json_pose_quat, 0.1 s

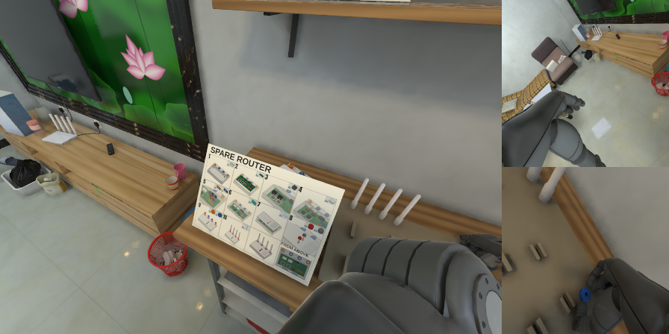R -152 -784 5, -12 -12 -98, 70 -71 0, 19, tips 17 23 106, 17 71 107, 7 43 74, -10 40 66, -22 39 60. L 295 418 425, 0 0 -100, -98 -17 0, 96, tips 15 12 123, 21 -106 124, 4 -106 125, -13 -107 122, -28 -104 102. Base. Head -39 40. Camera 63 -54 639, 58 -48 -66, -63 -77 1
{"right": {"position": [-0.152, -0.784, 0.005], "rotation": [0.033, 0.921, 0.379, -0.081], "gripper": 0.019, "thumb": [0.017, 0.023, 0.106], "index": [0.017, 0.071, 0.107], "middle": [0.007, 0.043, 0.074], "ring": [-0.010, 0.040, 0.066], "little": [-0.022, 0.039, 0.060]}, "left": {"position": [0.295, 0.418, 0.425], "rotation": [0.000, -0.766, 0.643, -0.002], "gripper": 0.096, "thumb": [0.015, 0.012, 0.123], "index": [0.021, -0.106, 0.124], "middle": [0.004, -0.106, 0.125], "ring": [-0.013, -0.107, 0.122], "little": [-0.028, -0.104, 0.102]}, "base": [0.000, 0.000, 0.000], "head": [-0.686, 0.700]}

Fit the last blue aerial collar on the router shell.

{"right": {"gripper": 0.014, "thumb": [0.017, 0.028, 0.106], "index": [0.017, 0.066, 0.107], "ring": [-0.010, 0.040, 0.065], "little": [-0.022, 0.040, 0.059]}}
